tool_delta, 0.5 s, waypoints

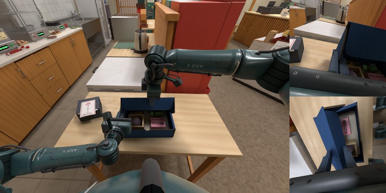R 32 343 367, -1 98 18, -4 18 -98, 31. L -107 408 357, 4 19 98, 100 3 -4, 2. Base. Camera 535, 0 66 75, 100 0 0

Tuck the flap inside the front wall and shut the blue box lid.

R501502500482501501521 L497500499498498499498 B500500500
